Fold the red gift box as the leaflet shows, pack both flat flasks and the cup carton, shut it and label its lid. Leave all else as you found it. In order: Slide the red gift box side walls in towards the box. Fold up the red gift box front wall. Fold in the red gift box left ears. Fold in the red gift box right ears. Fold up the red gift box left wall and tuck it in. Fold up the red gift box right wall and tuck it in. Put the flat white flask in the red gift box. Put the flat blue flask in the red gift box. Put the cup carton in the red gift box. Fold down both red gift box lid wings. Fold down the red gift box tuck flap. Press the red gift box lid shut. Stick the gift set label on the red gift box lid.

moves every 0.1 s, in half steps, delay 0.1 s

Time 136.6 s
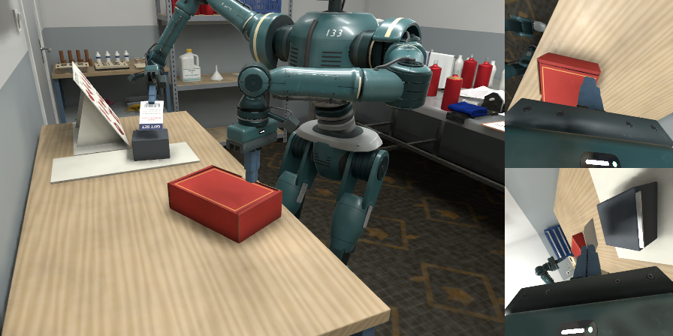C523 R414581578505556417496583556000e454492632 L499591448500600500435500424000e574537450

R565498387516526499500e525462489
R559500399513522499500e514488505
R547502415508518499500e501514523
R539502422506516499500e487546548
R532500439506514499500
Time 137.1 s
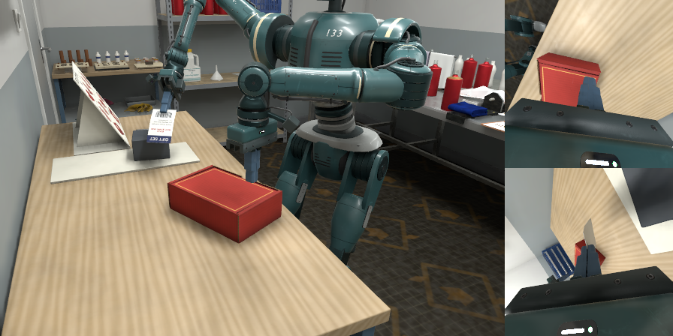C523 R430581551489565425510576565000e459484631 L499591448500600500435500424000e574537450

R526500457504508498500e482618586
R519502467501504498500e482616561
R516502467501504498500e481606536
R514500468502506501500
R512500469502506501500e485614511
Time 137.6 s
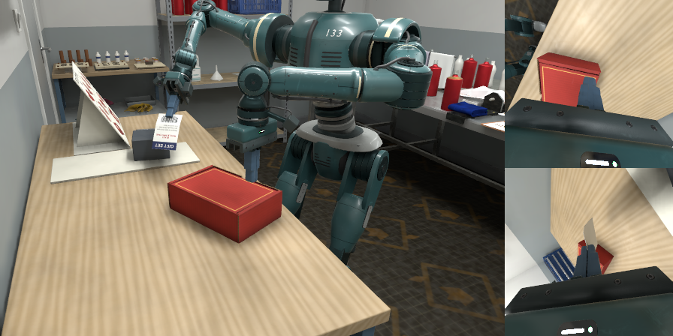C523 R436581539484567428515574566000e454512647 L499591448500600500435500424000e574537450

R512502474501508498500e492648507 Le500498500
R512502474501508498500e504682491
R520502463503508500500e505682456
R531500444503510500500e495652419
R537502436503514500500
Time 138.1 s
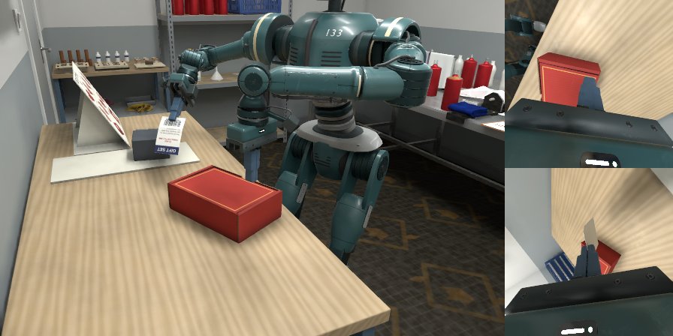C523 R440581531479569430520573566000e452553645 L499590448500600500435500424000e574536450

R541500431503514500500
R556500420503518500500
R574500405503522500500
R582498399503524500500
R583498400503526500500
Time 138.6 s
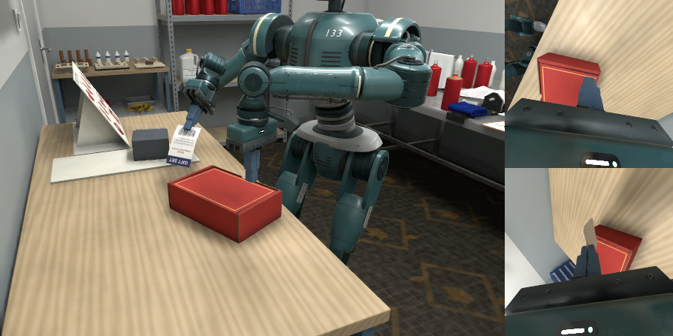C523 R456581509468570436532571563000e451578610 L499591448500600500435500424000e574536450

R581498403502524501500
R574498405499522502500
R561502413499520502500
R549502429500516500500
R530500460500508500500
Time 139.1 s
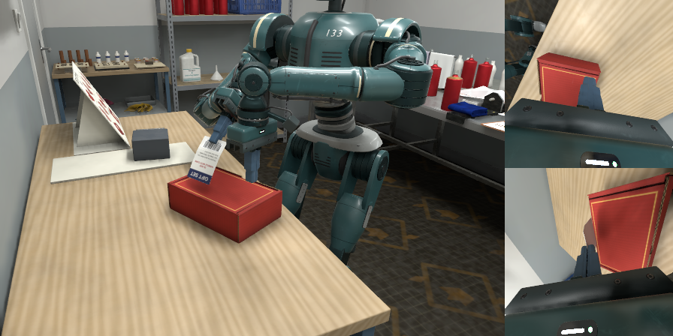C523 R474581483455571445544571555000e463583569 L499591448500600500435500424000e574536450

R509500487
R500502500498500499500
hold
R500502500
R498514499
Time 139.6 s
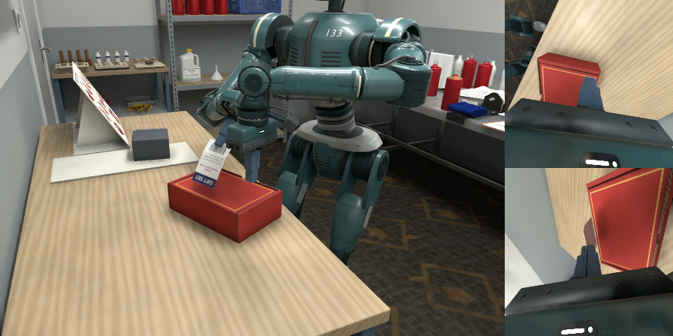C523 R477581480454571446546571554000e467582562 L499591448500600500435500424000e574536450

R499528502
R502532504
R505530506
R509528511
R513528517 L494500505
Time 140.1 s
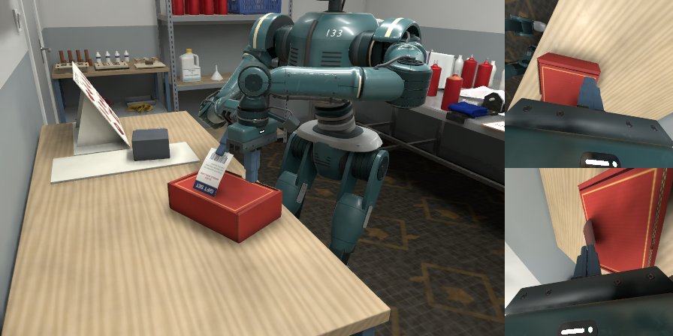C523 R478588481454571446546571554000e467585566 L499591448500600500435500424000e574536450

R514526518 L464504528
R514526515 L431510554
R511528513 L418518569
R511530513 L419524570
R510530510 L421532571
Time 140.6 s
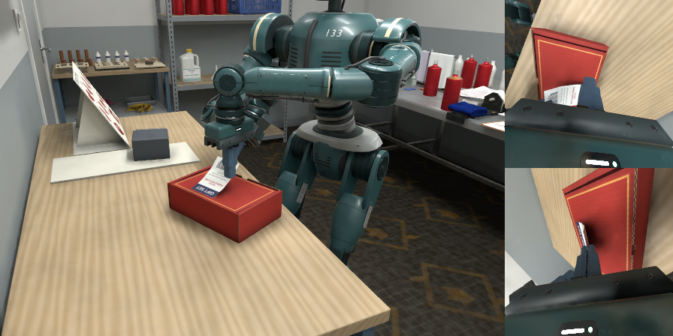C523 R481596485454571446546571554000e469589570 L484593459500600500435500424000e562537455

R507528508 L425540569500502500500
R502518504 L449552549
L478558523
R500502500 L495546506
L499528502
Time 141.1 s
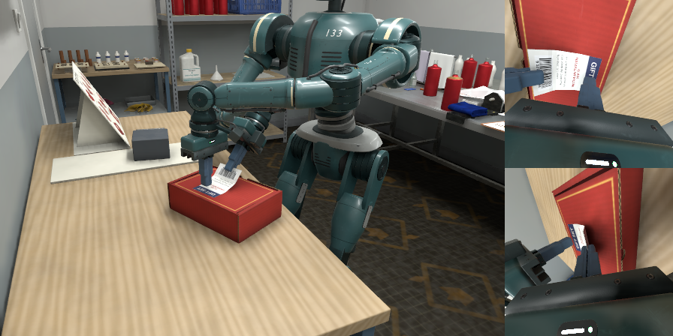C523 R482601486454571446546571554000e469591574 L471606472500600500435500424000e546543467

L500520500
R500498500500500500518 L500518500
R498496496 L500514500
R495492494500500500536
R493492492
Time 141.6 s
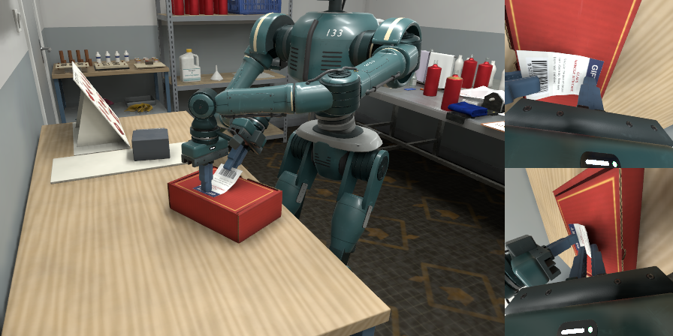C523 R482600486454571446546571554014e469590573 L471609472500600499435499424000e545545467

R493492492
R497492498
R503492502
R509486511
R514480518
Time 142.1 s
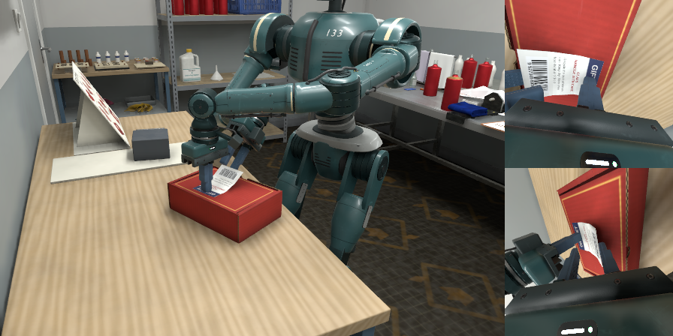C523 R482598486454571446546571554036e469590572 L471609472500600499435499424000e545545468

R517478520
R517480520
R509488511
hold
hold
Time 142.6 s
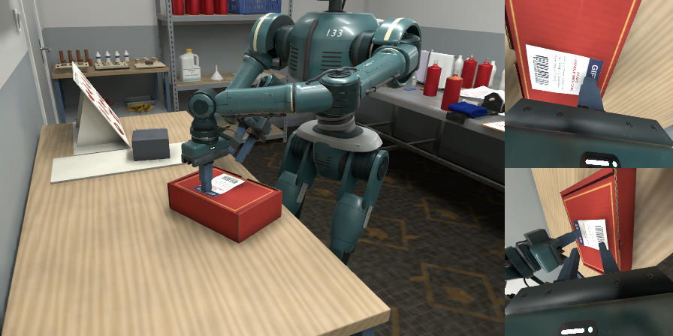C523 R486593491454571446546571554036e470590572 L471609472500600499435499424000e545545468

R498502499
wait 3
R498502499
hold
hold
R466490532 L502498501503500500534
R432478566 L503482502
R419474574 L509468511
R423476565502498501500 L521466523
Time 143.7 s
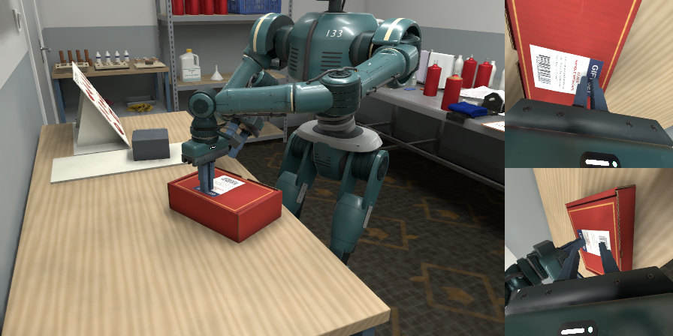C523 R478591498454571446546571554036e464589579 L471608472500600500435500424012e546545467

R424478553511484508500 L531480532
R424482543521466518500 L537494542
R421482534527456524500 L537510542
R423484528530452527500 L530522534
R423486521531452525500 L516526519
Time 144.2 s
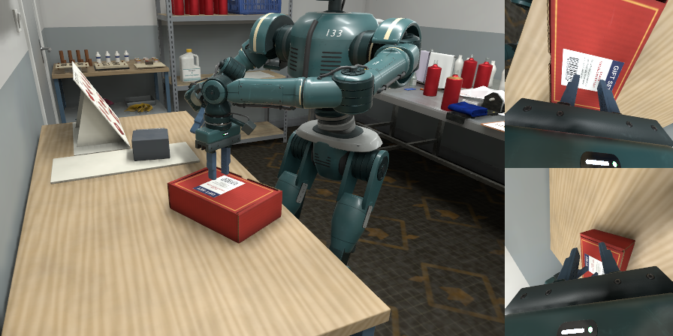C523 R457585512457572446524567571036e449578601 L479604482500600500435500424034e552543462

R431488514528456523500 L505526506
R458492507517472515500 L500524500
R486498502 L498522499
L501514498
hold
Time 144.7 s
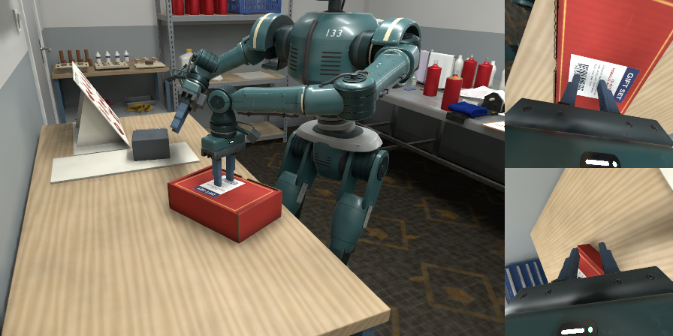C523 R444582515462576448489553584036e443566611 L481609484500600500435500424033e552546462

hold
hold
L501464498
L503422500501500498536
L509414494
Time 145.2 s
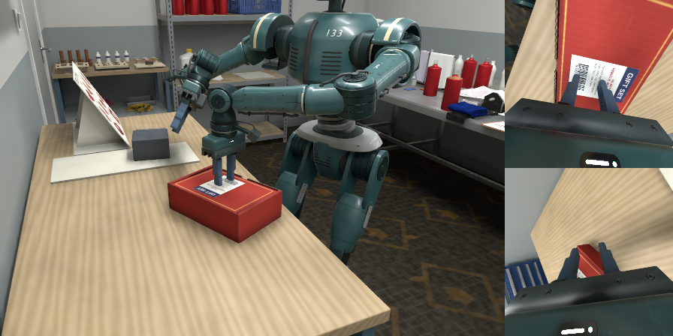C523 R444582515462576448490553584036e443566611 L481607484500600500435500424034e553545462

L523432489
L542448473
L562454459
R500500500 L586462447
L603468434
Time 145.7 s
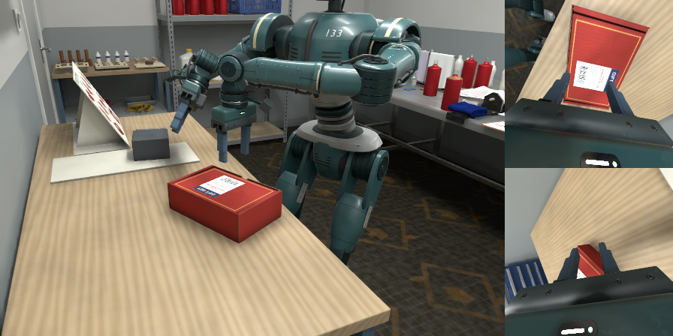C523 R444582515462576448490553584036e443566611 L490589478500600500435500424070e561536455

L617480425
L621488423
L577496452
L527500483
hold
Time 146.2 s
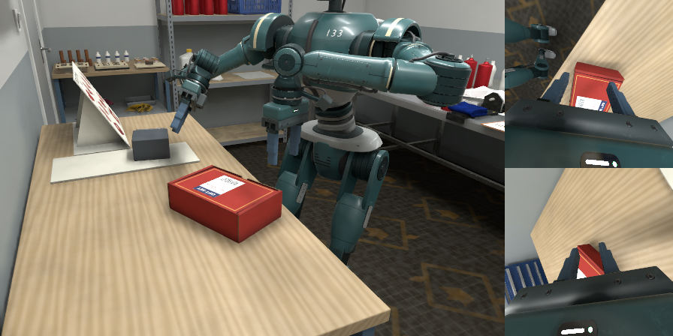C523 R444582515462576448490553584036e443566611 L518583461499600500435500424070e591534446

hold
hold
hold
hold
hold
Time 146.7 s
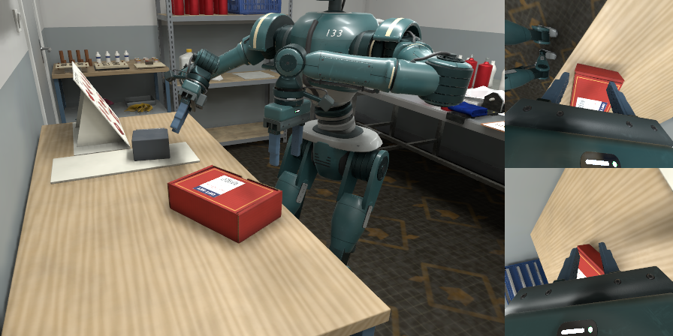C523 R444582515462576448490553584036e443566611 L518583461500600500435500424070e591534446

hold
hold
hold
hold
hold
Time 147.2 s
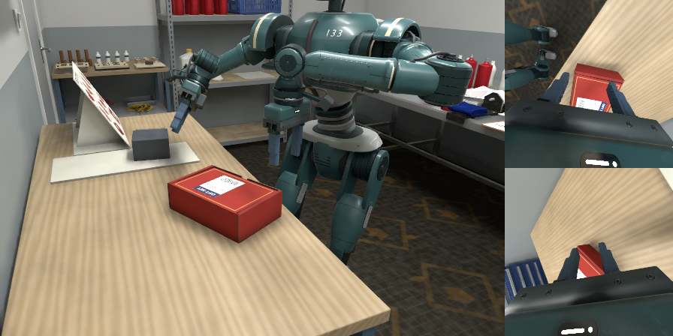C523 R444582515462576448490553584036e443566611 L518583461500600500435500424070e591534446

done
